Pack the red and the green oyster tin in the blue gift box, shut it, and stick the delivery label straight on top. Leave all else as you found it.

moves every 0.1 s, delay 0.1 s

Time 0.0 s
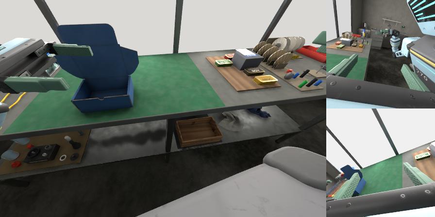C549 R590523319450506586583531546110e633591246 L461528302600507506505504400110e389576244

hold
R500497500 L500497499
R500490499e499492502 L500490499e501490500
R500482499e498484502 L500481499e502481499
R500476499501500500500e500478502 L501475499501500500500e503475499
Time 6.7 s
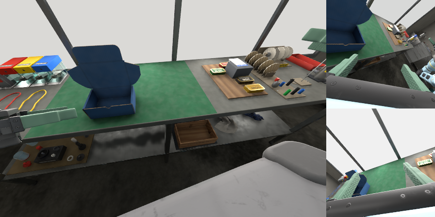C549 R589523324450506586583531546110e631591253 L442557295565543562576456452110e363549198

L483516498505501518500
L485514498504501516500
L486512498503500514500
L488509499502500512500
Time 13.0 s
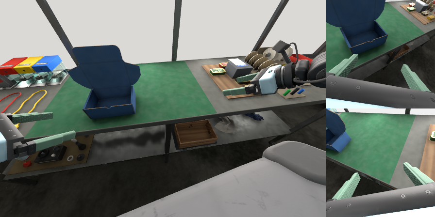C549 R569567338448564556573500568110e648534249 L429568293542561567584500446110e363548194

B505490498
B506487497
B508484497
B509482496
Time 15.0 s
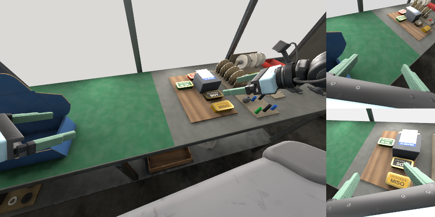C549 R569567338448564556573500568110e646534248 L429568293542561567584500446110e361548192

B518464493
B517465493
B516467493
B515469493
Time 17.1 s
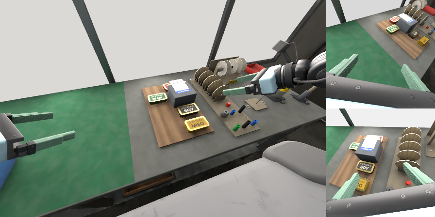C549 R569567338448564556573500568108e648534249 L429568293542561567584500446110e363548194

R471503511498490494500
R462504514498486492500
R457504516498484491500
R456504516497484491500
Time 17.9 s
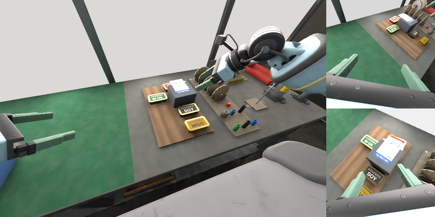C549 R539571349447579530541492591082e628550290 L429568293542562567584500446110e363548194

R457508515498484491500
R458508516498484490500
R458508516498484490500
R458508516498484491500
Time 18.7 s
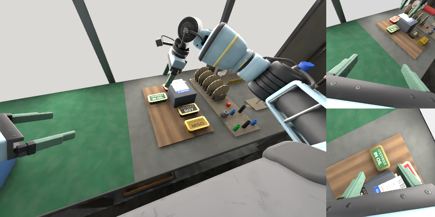C549 R502578363464593501490495599082e580549317 L429568293542562567584500446110e363548194

R488526502499489493500
R495521500499492496500
R498511499500496498500
R499504499
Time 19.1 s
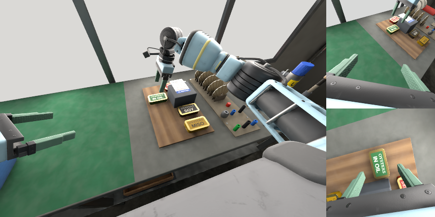C549 R496588364475596493472500596082e566549318 L429568293542561567584500446110e363548194

R500500500500500500500
hold
R500500500
R500501499
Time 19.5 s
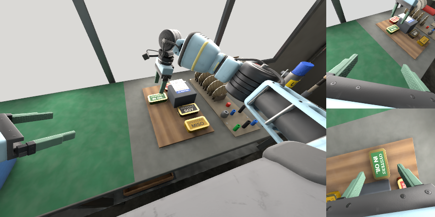C549 R496589364475597492471500596082e566550318 L429568293542561567584500446110e363548194

R499507498
R498515497500501500500
R496525495
R495531494
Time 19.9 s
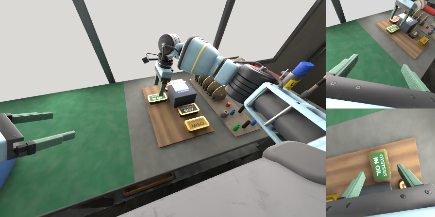C549 R495594363475597492472500596082e566552318 L429568293542561567584500446110e363548194

R494531495
R493526497
R495518499
R497510499
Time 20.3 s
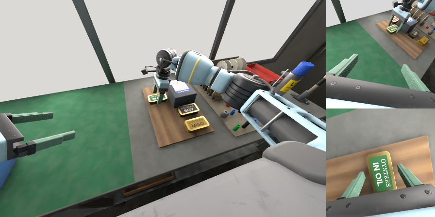C549 R492606361475597492472500596082e565558317 L429568293542561567584500446110e363548194

R499504500
R500501500
hold
R500500500500501500464
hold
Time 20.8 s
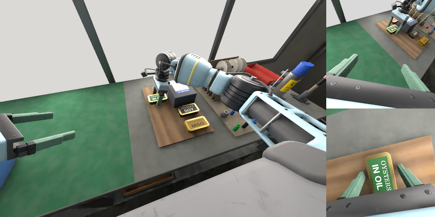C549 R492608361475597492472500596082e565559316 L429568293542561567584500446110e363548194

hold
hold
hold
hold
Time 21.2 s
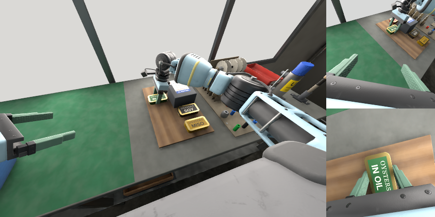C549 R492608361475597493473500596057e565559316 L429568293542561567584500446110e363548194

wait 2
R499493500
R498484500
R497473499
R498465497500501501500
R502462494500503504500
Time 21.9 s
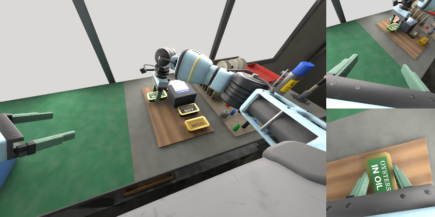C549 R491602361475597493473500596057e564556317 L429568293542561567584500446110e363548194

R507463491500506507500
R512465489501509510500
R515467486501511511500
R518473482500512512500
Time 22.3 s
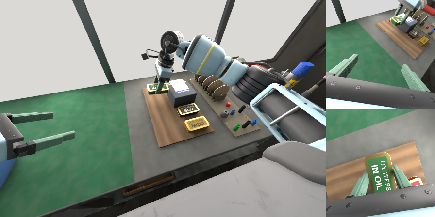C549 R494586357466594496481497598057e574552317 L429568293542561567584500446110e363548194

R519479479500512513500
R521485476500512513500
R523490473500512512500e551506480
R524492471500512512500
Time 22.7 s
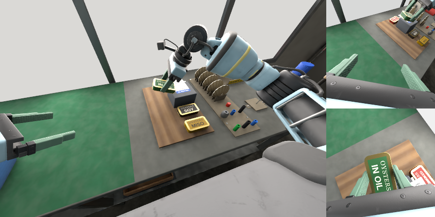C549 R502576348449586505501494600057e594555312 L429568293542561567584500446110e363548194

R524492472500512513500
R525492472500512513500
R525492472500511512500
R524492472501511512500
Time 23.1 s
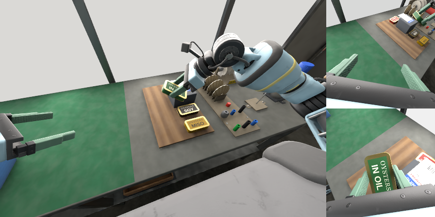C549 R513572336436575517520496598057e616556300 L429568293542561567584500446110e363548194

R523493474501511511500
R518494480500508509500
R511496487500505506500
R505498494500503503500
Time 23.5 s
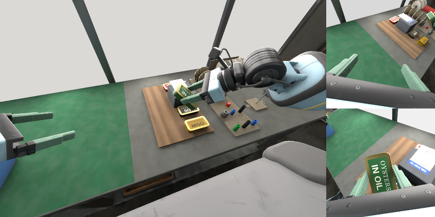C549 R522569325428563528536499593057e632553285 L429568293542561567584500446110e363548194

hold
hold
hold
B500499497
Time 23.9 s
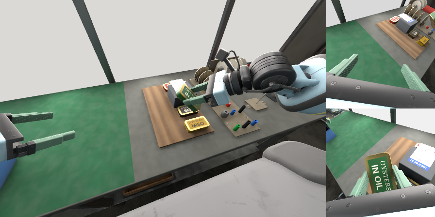C549 R523569324427561530538500593057e634551282 L429568293542561567584500446110e363548194

B500496487
B500492472
B501487457
B501484446
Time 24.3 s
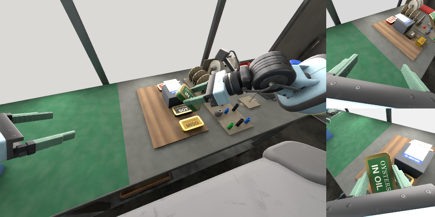C549 R524569324427562530538500592057e633551284 L430568293542561567584500446110e363548191

B501481437
B501479431
B501478427
B500478428
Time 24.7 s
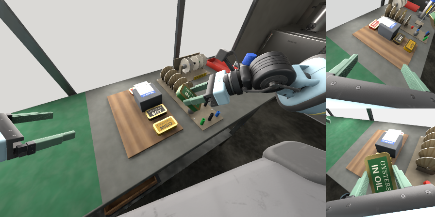C549 R523569324427562530538500592057e631551285 L429568293542561567584500446110e362548189

B500479432
B500481438
B501485447
B501488459
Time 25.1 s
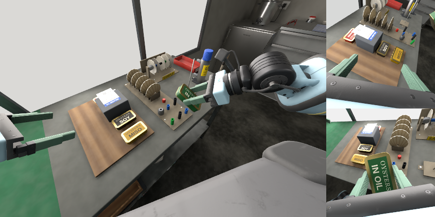C549 R523569324427561530538500593057e632551284 L429568293542562567584500446110e362548190

B501492473
B500496488
hold
hold
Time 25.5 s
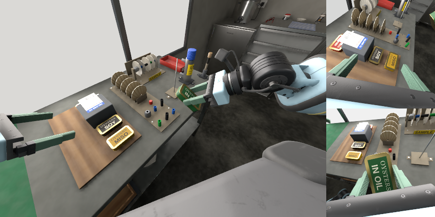C549 R523569324427561530538500593057e634551282 L429568293542562567584500446110e363548194

hold
hold
hold
hold
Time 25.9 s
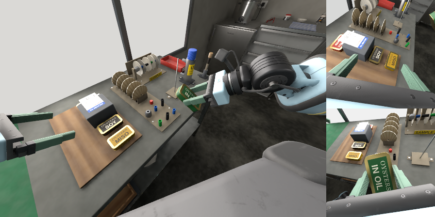C549 R523569324427562530538500593057e634551282 L429568293542561567584500446110e363548194

L493501507498501501462
L485502515497501502500
L475503526495502504500
L467504533492503506500
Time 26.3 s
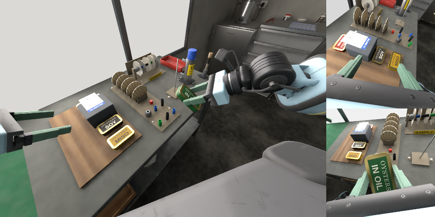C549 R523569324427562530538500593057e634551282 L425569297542565564584500445082e363549196

L463505538491504507500
L462506539491504507500
L462508538491503507500
L462508538492503507500e511498542
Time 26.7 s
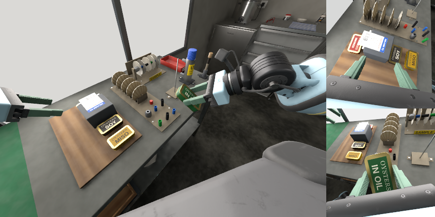C549 R523569324427562530538500592057e634551282 L409571314539576552580501440072e365551212

L461509539492503507500e514495544
L463511538492503507500e517493545
L473519533491503507500
L484525527492502507500
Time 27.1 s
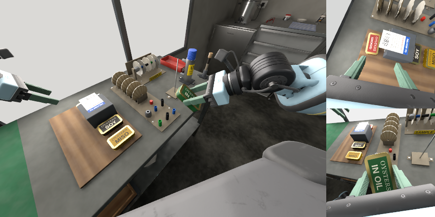C549 R523569324427562530538500592057e634551282 L394576330534585540577500436072e371550231

L494526518494502506500
L500521510496501504500
L502513504
hold
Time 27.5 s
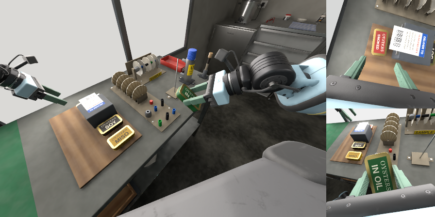C549 R523569324427562530538500593057e634551282 L392586337529590531575499433072e377550243

L500500500500500501500
hold
L500500501
L499502502500499500500
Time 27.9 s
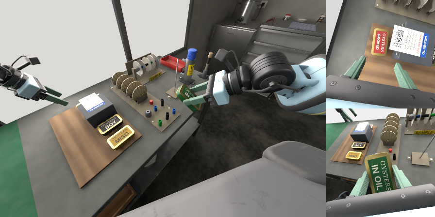C549 R523569324427562530538500593057e634551282 L392586337528591531575500433072e378551244

L499505504
L501511507500499500500
L503517510500498500500
L505522511
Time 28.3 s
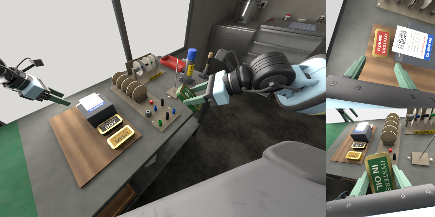C549 R523569324427562530538500593057e634551282 L392590339528591532576500434072e379551245

L507525510
L508526509
L508526509
L507524508
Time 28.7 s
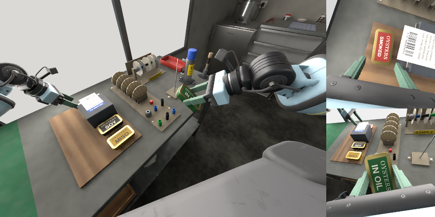C549 R523569324427562530538500593057e634551282 L395601343527591532576500435072e382556249

L506519507
L504513505
L502507503
L501503501
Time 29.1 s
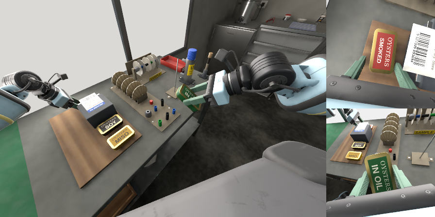C549 R523569324427562530538500593057e634551282 L397608346527591532576500435072e385559251

hold
hold
L500500500500500500474
hold
hold
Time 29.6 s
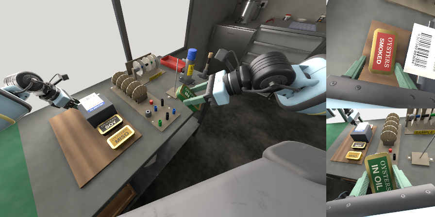C549 R523569324427562530538500593057e634551282 L397609346527591532576500435064e386560252

hold
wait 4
L497496500
L492492500
L486483498
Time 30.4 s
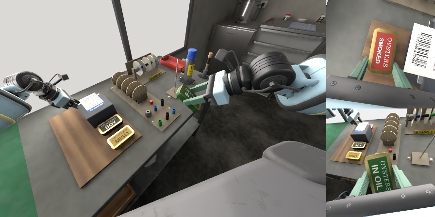C549 R523569324427562530538500593057e634551282 L397608346527591532576500435057e386559252

L481474494501500500500
L479466487502501499500
L479462481503502497500
L483461476504502496500
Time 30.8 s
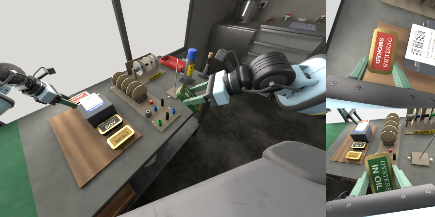C549 R523569324427561530538500593057e634551282 L389598343528590533576500435057e382555249

L490462472505502495500
L507470469506503494500
L523479466505503494500
L534487465505503494500
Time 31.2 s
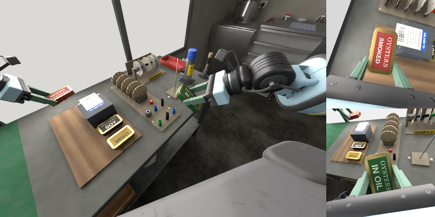C549 R523569324427561530538500593057e634551282 L386583332535585538574500432057e373552236

L540490465506504494500
L543492464506504494500e488502463
L543491464505503493500e490498465
L543491464505503493500e492497467
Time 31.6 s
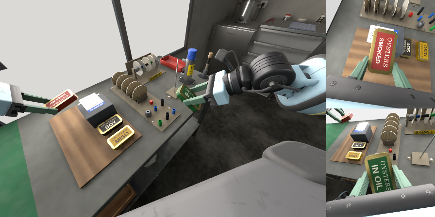C549 R523569324427561530538500593057e634551282 L402578317543579544570501429057e367554219

L543492464506503494500e494497469
L543492464506503494500e495495469
L543491464505503493500
L543491465505504493500
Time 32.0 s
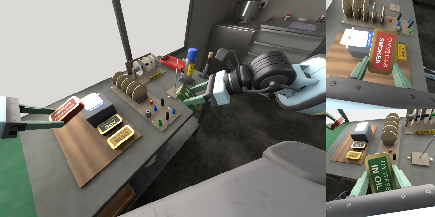C549 R523569324427562530538500593057e634551282 L420573301551571548568501426057e364552205

L540492467505504494500
L531493474504502495500
L521495482503501497500
L511498491502501498500
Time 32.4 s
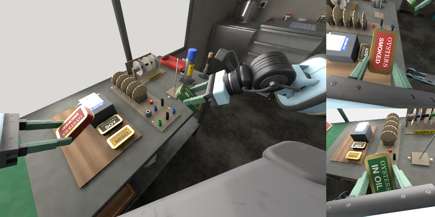C549 R523569324427561530538500593057e634551282 L437570287559563550565500424057e363550196

hold
hold
hold
hold
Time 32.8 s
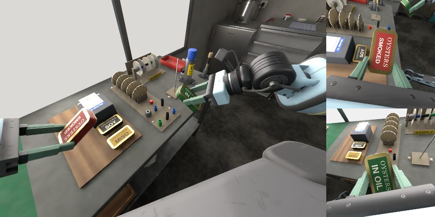C549 R523569324427562530538500593057e634551282 L439569285560561551564501423057e363549194

B499501501
B499503502
B498506503
B496508503
B495510504
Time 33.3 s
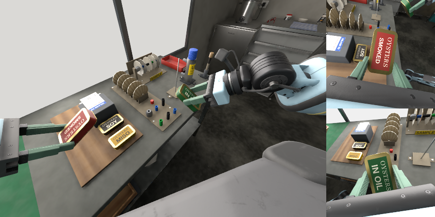C549 R523569324427561530538500593057e634551282 L439569285560562551564501423057e363549194

B494512506
B493515507
B492517508
B492518509
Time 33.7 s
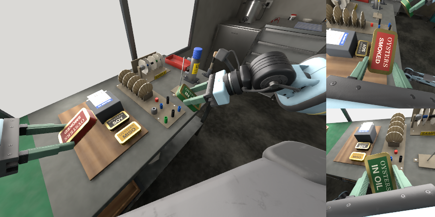C549 R523569324427561530538500593057e634551282 L439569285560562551564501423057e363549194

B491520510
B489522511
B488524511
B488526512
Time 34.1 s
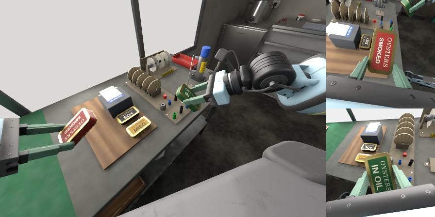C549 R523569324427562530538500593057e634551282 L439569285560562551564500423057e363549194

B487528513
B486530514
B485531515
B485532516
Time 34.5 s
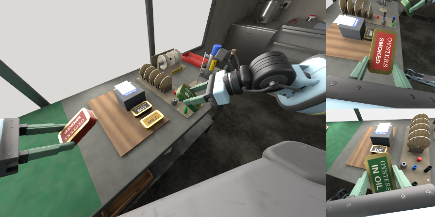C549 R523569324427562530538500593057e634551282 L439569285560561551564500423057e363549194

L500499500 B484534516
B483535517
B483535517
B482536518
